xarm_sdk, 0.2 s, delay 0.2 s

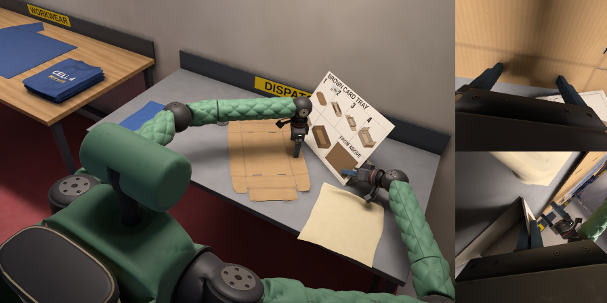R 900 -269 45, 26 86 -44, -73 48 50, 3. L 954 -22 22, 1 0 -100, 84 54 1, 110. Base. Camera -247 -439 1054, 64 41 -65, 55 -83 2
right.set_servo_cartesian([900.3, -268.7, 44.6, 131.6, 48.2, -163.3])
right.set_gripper_position(22)
left.set_servo_cartesian([954.4, -22.1, 22.5, 179.4, 0.5, 122.3])
left.set_gripper_position(849)
base.move(0.0, 0.0, 0.0)

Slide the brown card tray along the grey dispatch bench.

right.set_servo_cartesian([900.5, -269.6, 44.2, 131.9, 48.7, -163.2])
right.set_gripper_position(0)
left.set_servo_cartesian([954.2, -21.5, 19.2, 179.8, 0.1, 122.3])
left.set_gripper_position(850)
